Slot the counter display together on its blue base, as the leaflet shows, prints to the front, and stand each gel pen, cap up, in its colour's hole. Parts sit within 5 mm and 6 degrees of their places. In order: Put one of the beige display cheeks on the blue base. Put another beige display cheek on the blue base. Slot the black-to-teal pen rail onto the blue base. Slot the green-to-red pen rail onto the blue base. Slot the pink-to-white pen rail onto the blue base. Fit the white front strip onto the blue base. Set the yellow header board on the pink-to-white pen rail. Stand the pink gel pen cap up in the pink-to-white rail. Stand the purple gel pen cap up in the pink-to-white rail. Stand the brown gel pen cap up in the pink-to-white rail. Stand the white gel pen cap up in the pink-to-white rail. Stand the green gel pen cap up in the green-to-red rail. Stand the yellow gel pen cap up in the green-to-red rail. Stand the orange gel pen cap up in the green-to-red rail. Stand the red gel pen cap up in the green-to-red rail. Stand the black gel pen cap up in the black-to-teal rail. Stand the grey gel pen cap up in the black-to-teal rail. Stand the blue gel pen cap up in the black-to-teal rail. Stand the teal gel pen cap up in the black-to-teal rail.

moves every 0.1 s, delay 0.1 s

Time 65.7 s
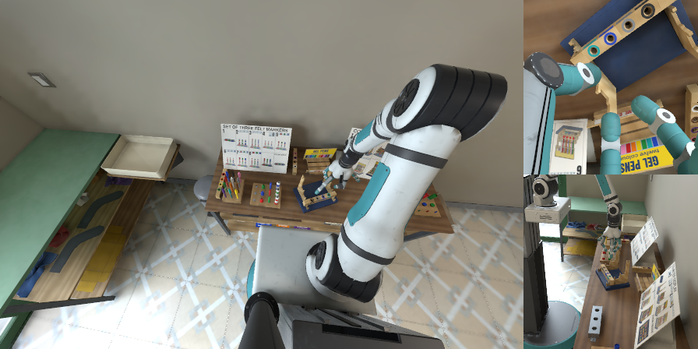C560 R590697354500600496469504595037t500474647i612463629m516521647r485521647l388463629e571547305

R501480499e500480501
R501479499e500480500
R500479498e500480500
R500482498e501481502
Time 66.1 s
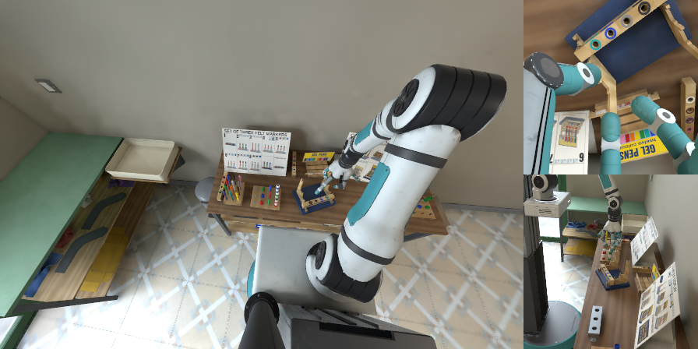C560 R591697354500600496469504595037t500474647i612463629m516521647r485521647l388463629e571547305

R500488499e502486505
R500494499e501493504
hold
hold
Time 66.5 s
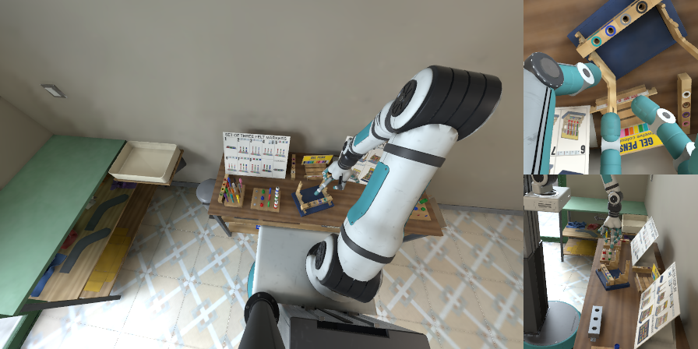C560 R590699354500600496469504595037t500474647i612463629m516521647r485521647l388463629e572549307

R501498499
hold
hold
B500497500
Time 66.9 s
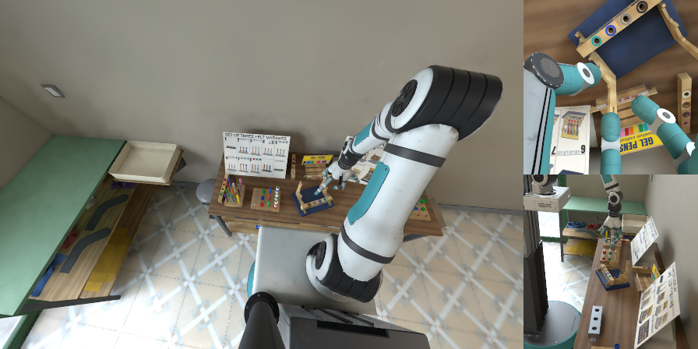C560 R591699354500600496469504595037t500474647i612463629m516521647r485521647l388463629e572549307

R500499499 B500490500
B500480500
B501471500
B501462500
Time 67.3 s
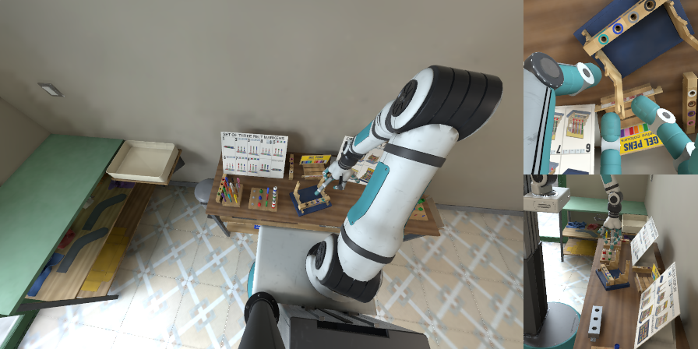C560 R592698354500600496469504595037t500474647i612463629m516521647r485521647l388463629e572549307

B501454500
B501448500
B501443500
B501438501
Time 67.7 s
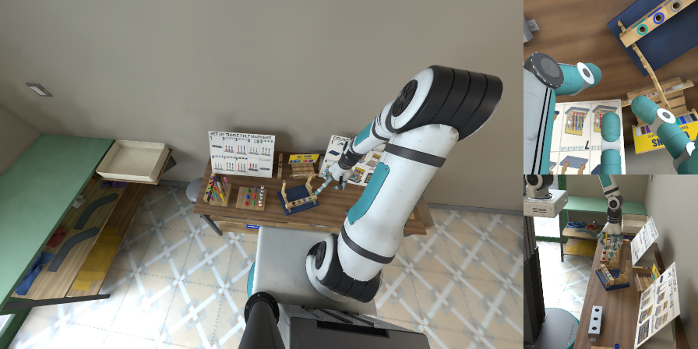C560 R591699354500600496469504595037t500474647i612463629m516521647r485521647l388463629e569549307

B501435501
B501433500
B501432500
B501433500
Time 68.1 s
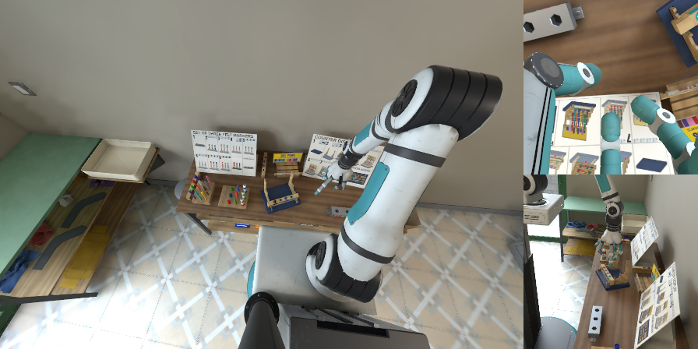C560 R591699354500600496469504595037t500474647i612463629m516521647r485521647l388463629e568549307

B501435500
B501438500
B501443500
B501449500
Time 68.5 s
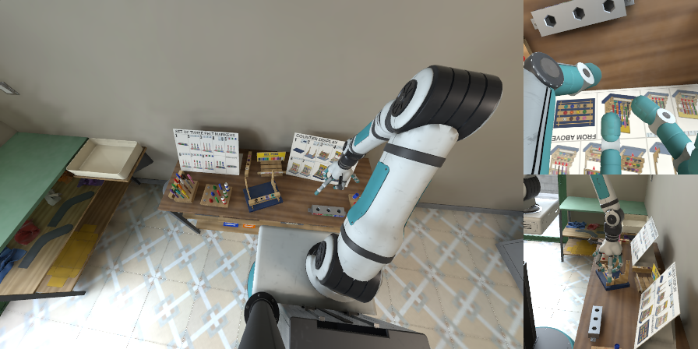C560 R590699354499600496469504595037t500474647i612463629m516521647r485521647l388463629e568549307

B501456500
B501464500
B501472500
B500481501
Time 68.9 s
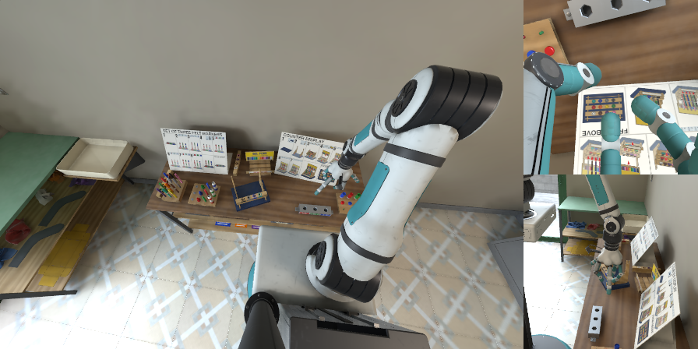C560 R590699354499600496469504595037t500474647i612463629m516521647r485521647l388463629e569549307

B500490501
hold
hold
hold
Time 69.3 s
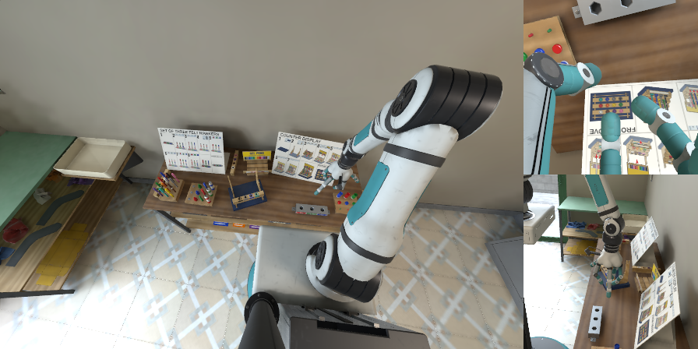C560 R590699354499600496469504595037t500474647i612463629m516521647r485521647l388463629e571549307

hold
hold
R500499505500501500500t500502500m499499500r501498500
R498499512500502500500t500502499m499499499r501499499
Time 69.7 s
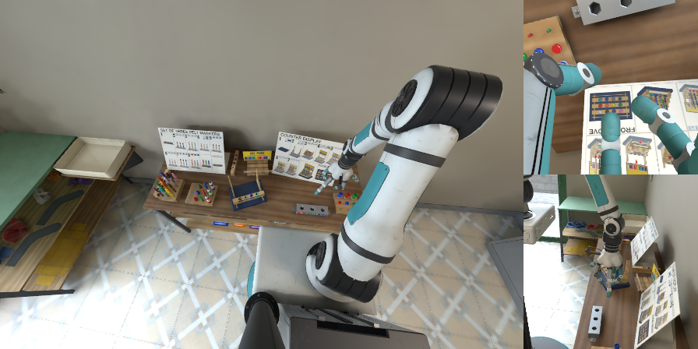C560 R590699354500600496470504595037t500474647i612463629m516521647r485521647l388463629e572549307

R497499524500505500500t500509496i497501503m495493497r505493497l502501502
R495499536501507500500t500502500i501500500m498498500r501498500l499500500
R494498547501508500500t500504499i499500501m498497499r502497499l501500501
R493498553501510500500t500510495i497501502m495493496r505493496l504501504
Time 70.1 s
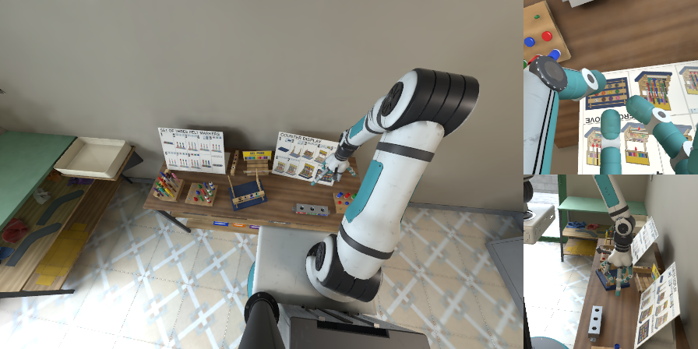C560 R589698365499600496476503597026t500480644i612464630m513517645r488517645l388464630e571553311

R493498556501511500500t500499501i501500499m500501501r500501501l499500500
R493498557501511500500t500502499i501500499m498498499r502498499l502501501
R493498557502510500500t500492504i504499496m503504503r497505503l498499498
R493498557502510499500i504499496l497499497
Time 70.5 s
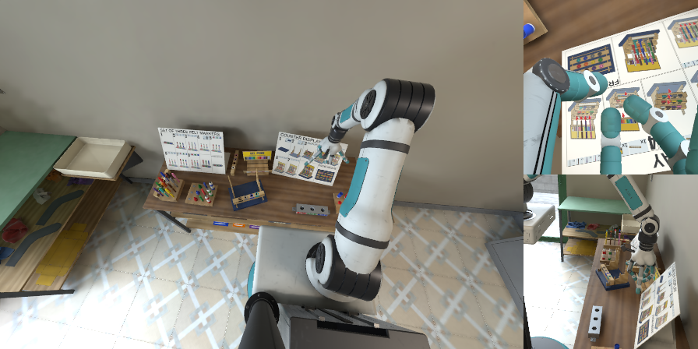C560 R586698389499600497492503600022t500482644i609465633m511516645r489515645l389464631e569563322

R493498557502511499500l496499496
R493498556502511500500i502499498
R494498551501509500500i502499498l498499498
R494498547501508500500l496499496
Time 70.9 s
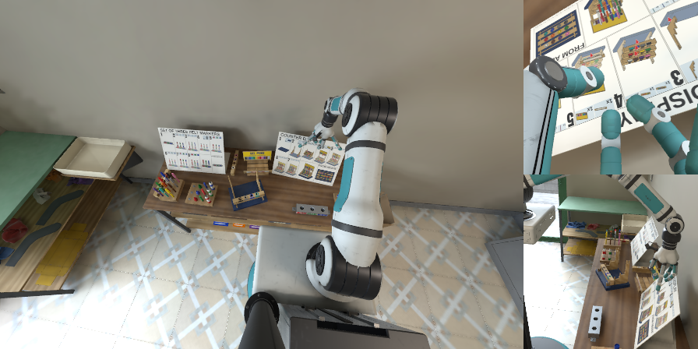C560 R582697415500600498508502600029t500477646i609465633m513518646r487518646l390464631e567578332

R495501542502508500500i504499496l496499496
R496506535502507500500l498499498
R497510527502505500500l498499498
R499512514i502499498
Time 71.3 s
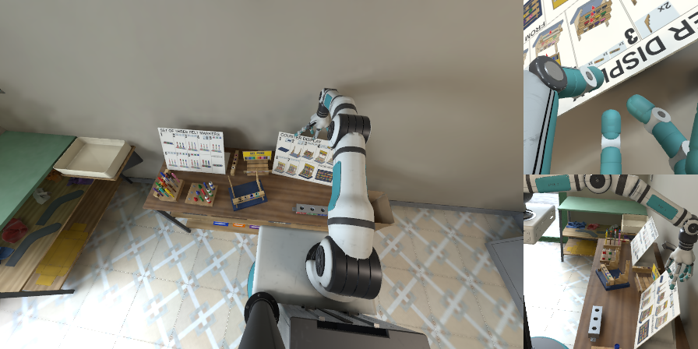C560 R579699434500600499520501598029t500477646i609465633m513518646r487518646l388464630e565599340

R500510503l500500499
R501504499
Ri504499496
hold
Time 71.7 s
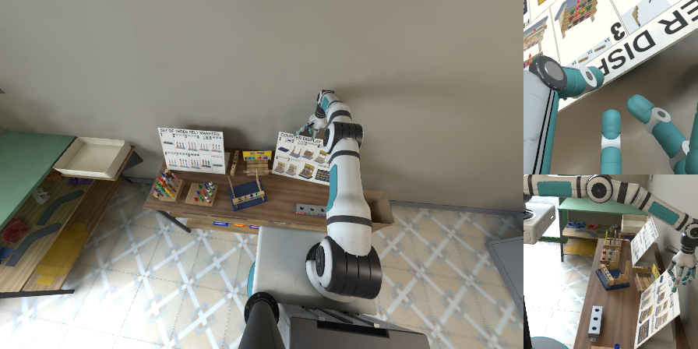C560 R579703438500600500522500598029t500477646i609465633m513518646r487518646l388464630e565608342

Rl500500501
Ri502499498
Rl500500501
hold
Ri504499496
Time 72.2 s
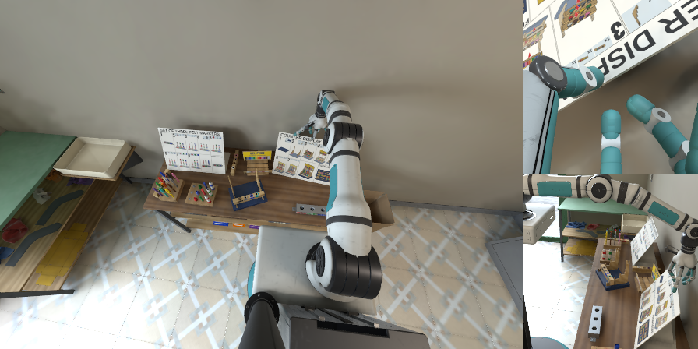C560 R579703438500600500522500598029t500477646i609465633m513518646r487518646l387463629e565608341

Rl499500499
hold
Ri502499498
R501499498l498499498
R501502496500501500500
R500507493500502500500i504499496
R499511491500502500500
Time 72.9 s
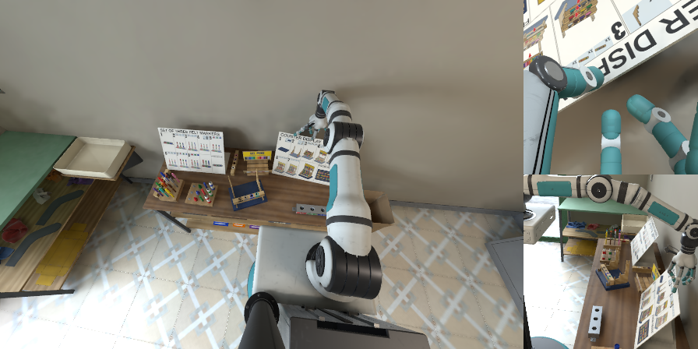C560 R579704437500600500522500597029t500477646i608465633m513518646r487518646l388464630e565607341

R498514489
R498514490
R499511491
R500507494
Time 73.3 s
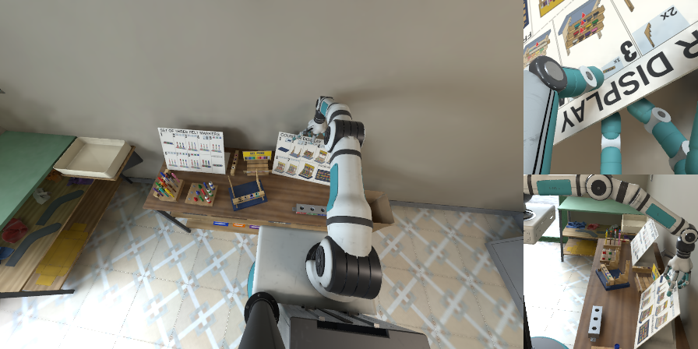C560 R578710434500600500524500597029t500477646i609465633m513518646r487518646l387463629e565605341

hold
hold
hold
Rt500504500m498497500r502497500
Rt500505500m497497500r502496500
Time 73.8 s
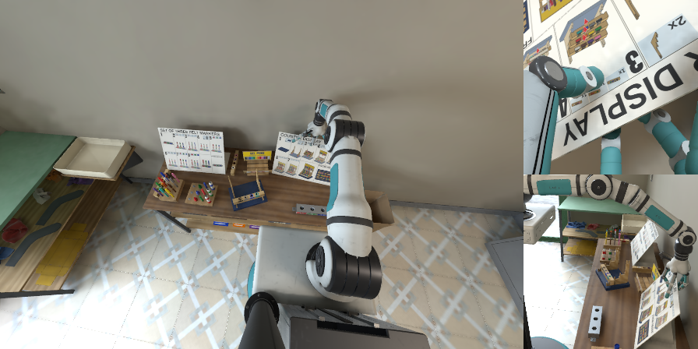C560 R578712433500600500524500597029t500477646i609465633m513518646r487518646l387463629e565605341

Rt500505500m497496500r502496500
Rt500505500m497496500r503496500
Rt500505500m497496500r503496500
Rt500505500m497496500r503496500
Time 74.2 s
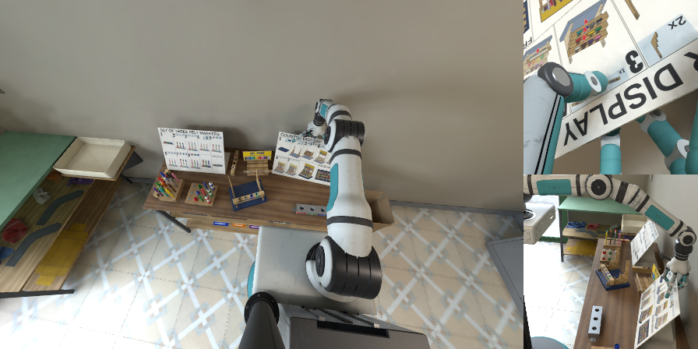C560 R578712433500600500524500597020t500483647i609465633m510514647r489514647l387463629e565605341

Rt500505500m497496500r503496500
Rt500505500m497496500r503496500
Rt500505500m497496500r503496500
Rt500500499m497495500r504495500
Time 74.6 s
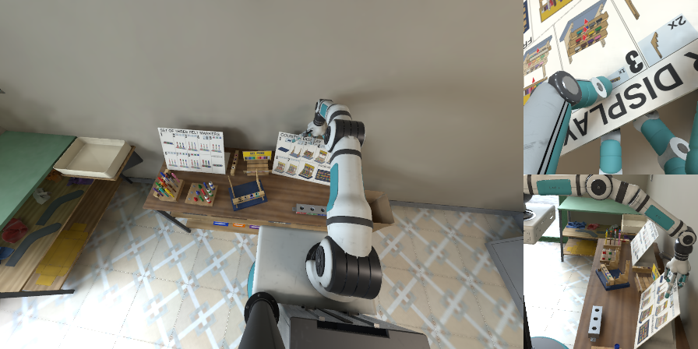C560 R578712433500600500524500597008t500489647i609465633m507510647r492510647l387463629e565605341

Rt500499499m496494501r504495501
Rt500504498m496495499r504496499
Rt500513494i502499498m493492492r507492492l502501502
Rt500521488i499500501m488486486r512486486l505502505
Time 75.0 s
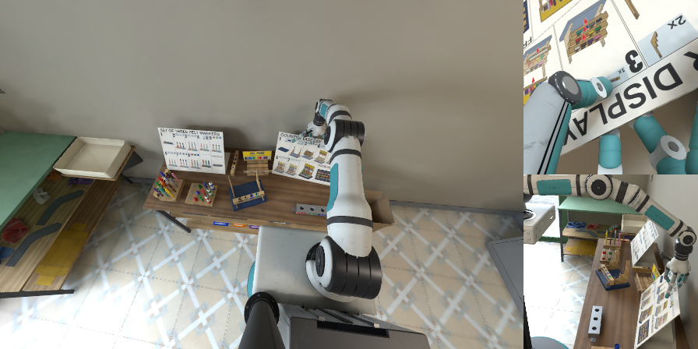C560 R578712433500600500524500597005t500489647i609465633m507507650r493507649l387463629e565605341

Rt500524484i496501503m486483483r514483483l507502506
Rt500521485i495502504l507502506
Rt500520486i495502504l506502505
Ri494502504l506502505
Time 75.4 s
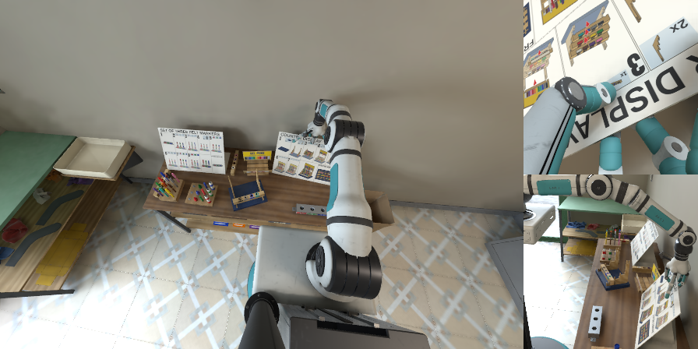C560 R578712432500600500524500597001t500494645i606466635m506507647r494507647l392465634e565605341

Ri494502504l506502504
hold
Ri495502503m486482484
Ri495501503l504501503
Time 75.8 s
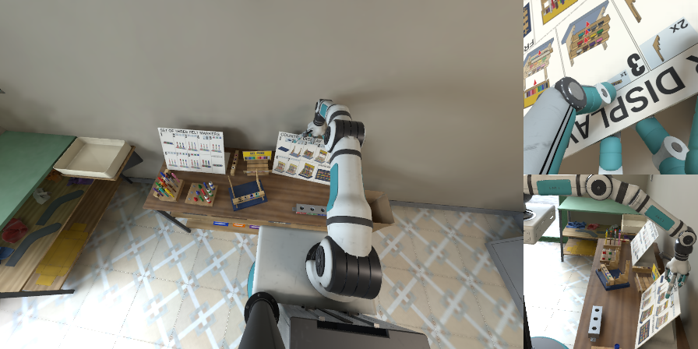C560 R578712432500600500524500597001t500494645i599468640m506507647r494507647l400468640e565605341

Ri496501502r514482484l506502503
R500497496499500500500i497501502l504501503
R499495492498500500500i497501501l501500500
R498493490497500500500t500519487l501500500
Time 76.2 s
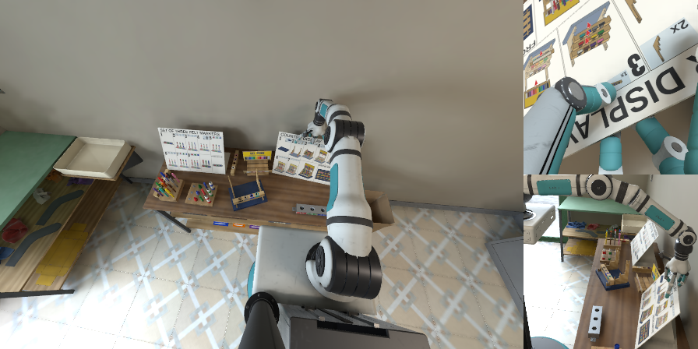C560 R578711432500600498524502597001t500494645i594470643m506507647r494507647l404469643e565605341

R497491488496500501500m485482484l497499498
R497491486496500501500i497501501
R497492486496500501500
R497493487495500501500
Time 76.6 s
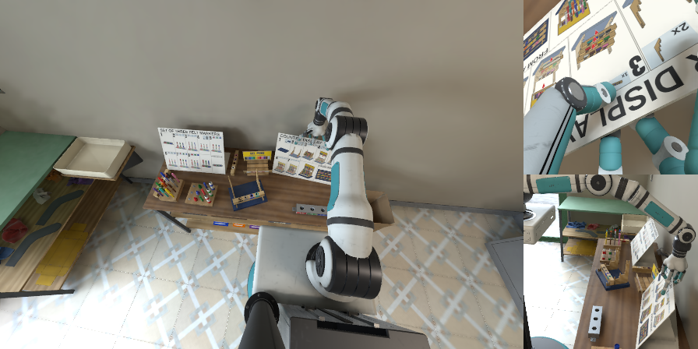C560 R576708426499600493524508597000t500494645i590471644m506507647r494507647l403468642e564601340

R497493487495500502500
R498492488496500501500
R499491489497500501500
R499489490497500501500t500520486m485484485r514484486
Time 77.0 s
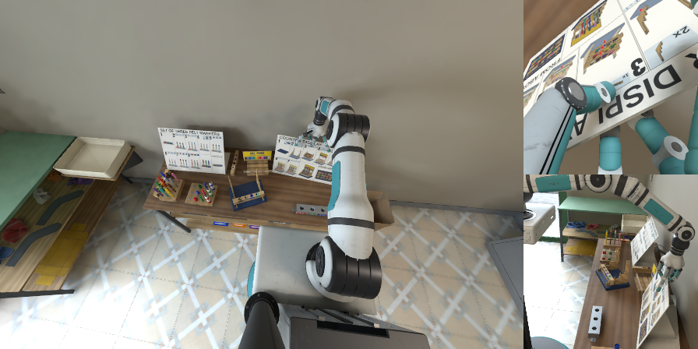C560 R575706421497599486524514596000t500493646i589471645m505506647r494506646l401468641e564598340

R499488491497500501500
R499487492497500501500
R499486493
R499486494498500500500
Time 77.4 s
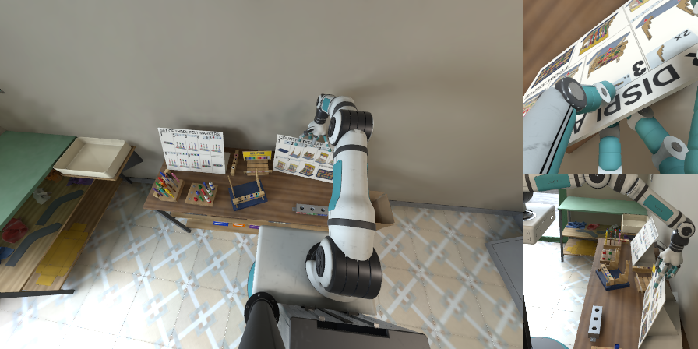C560 R574701418496598482524518595000t500493646i589471645m505506647r494506646l401468641e564594339

R499487495498500500500
R500491497
R501495497t500521485m485485485r515485486
R501498498
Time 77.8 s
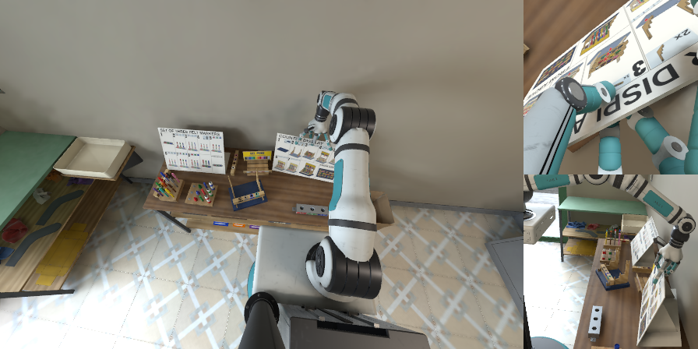C560 R574697417496598480524520595000t500493646i589471645m505506647r494506646l401468641e564591338

hold
hold
hold
R501493497500499500500
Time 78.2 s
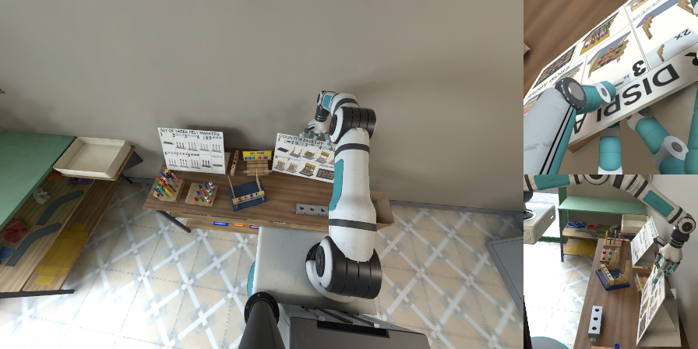C560 R574697417496598480524520595000t500493646i589471645m505506646r494506646l401468641e564591338

R503490493500497501500
R509494483500491501500
R514501473500484500500
R516504468500481500500
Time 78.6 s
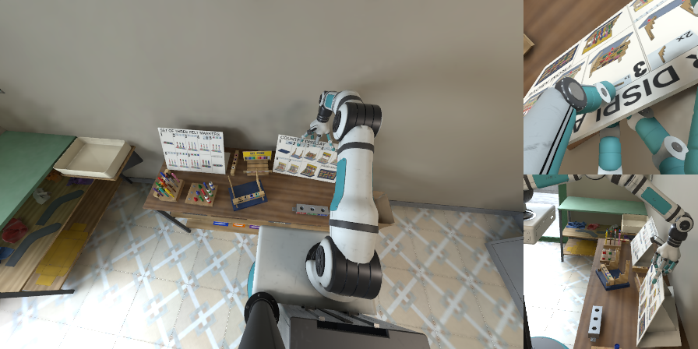C560 R577696412497598480514520597000t500493646i589471645m505506646r494506646l401468641e565587336

R516505469499482500500r515486487
R512504477499487500500
R508502486500492500500
R504500493500496500500
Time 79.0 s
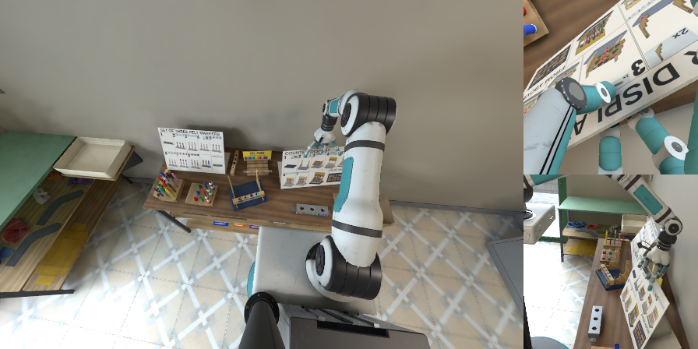C560 R582698401502598479491521597000t500493646i589471645m505506646r495506646l401468641e566578332

hold
hold
Rt500522484m484486486
hold
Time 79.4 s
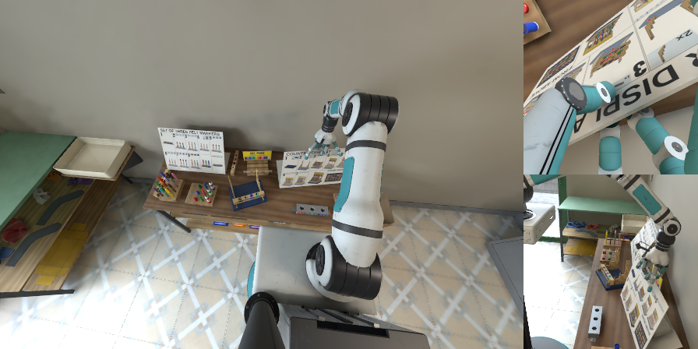C560 R583699400502598479489521597000t500493646i589471645m505506646r495506646l401468641e566577332

R500501499
R500506499
R500511500
R501514501
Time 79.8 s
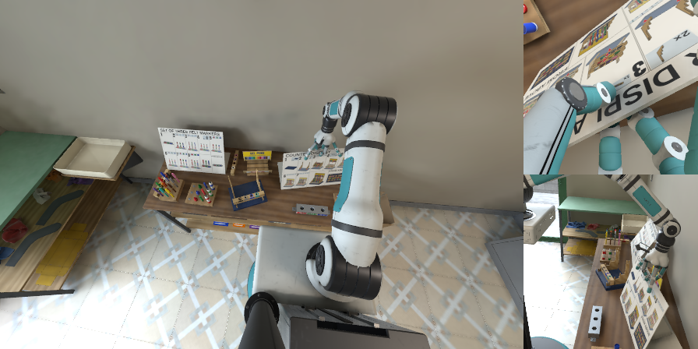C560 R583700400502598479489521597000t500493646i589471645m505506646r494506647l401468641e566578332

R500512503
R499507507501501500500
R499504510r516486487
R499503511501500500500
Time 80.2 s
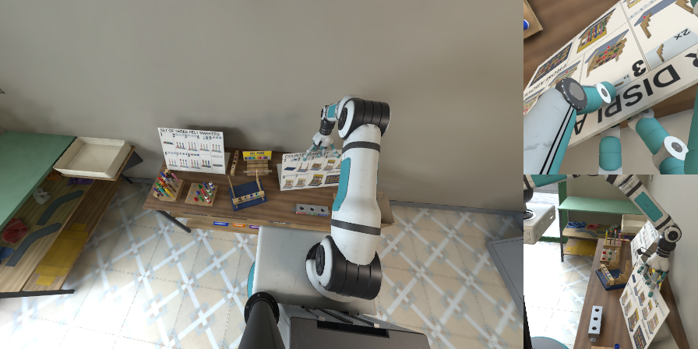C560 R582706403502598480490520597000t500493646i589471645m505507647r494507647l401468641e567583334

R499504511
R499504511502500501500t499521484r513483485
R499504511
R500505511501500500500
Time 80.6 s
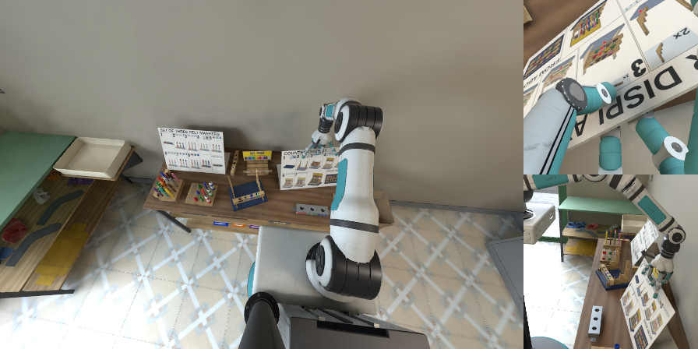C560 R582708409502598481490519598000t500494645i589471645m505507647r494507647l401468641e566588337

R499504511501500500500
R499504511
R499504510502500500500t499520485r515482484
R500503509
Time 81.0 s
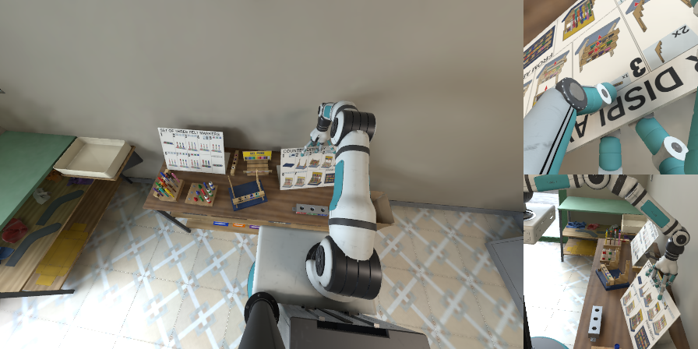C560 R581710414502598482490518598000t500494645i589471645m505507647r494507647l401468641e566595339

R500501506
hold
R500499500
hold
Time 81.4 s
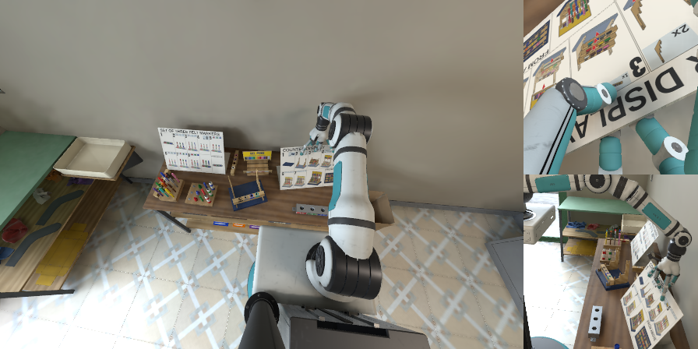C560 R581712417502599483490517598000t500494645i589471645m505507647r494507647l401468641e566598340

hold
Rr516482483
hold
R501501499
R501503499
R500505498
Rt499519486m485484485r517481482
